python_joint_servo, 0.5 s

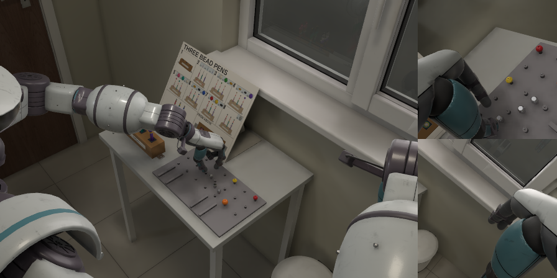R joints 63 103 -20 109 95 -64 16, 595 -583 1175, -1 0 -100, 100 0 -1, 119, tips 21 -14 152, 30 130 154, 6 130 155. L joints 94 36 -84 100 43 -55 45, 767 1 786, 2 -1 -100, -87 48 -3, 10, tips 22 -37 153, 23 -79 155, 9 -55 93. Torso joints 418. Base. Camera -16 -640 1823, 57 47 -67, 64 -77 0
right.servo_j([1.093, 1.793, -0.352, 1.910, 1.661, -1.125, 0.284])
right.gripper.move(0.119)
right.move_thumb(0.021, -0.014, 0.152)
right.move_index(0.030, 0.130, 0.154)
right.move_middle(0.006, 0.130, 0.155)
left.servo_j([1.647, 0.622, -1.462, 1.751, 0.751, -0.967, 0.779])
left.gripper.move(0.010)
left.move_thumb(0.022, -0.037, 0.153)
left.move_index(0.023, -0.079, 0.155)
left.move_middle(0.009, -0.055, 0.093)
torso.move(0.418)
base.move(0.000, 0.000, 0.000)

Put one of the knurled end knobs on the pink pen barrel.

right.servo_j([1.094, 1.793, -0.351, 1.909, 1.663, -1.125, 0.283])
left.servo_j([1.640, 0.617, -1.480, 1.743, 0.714, -0.944, 0.802])
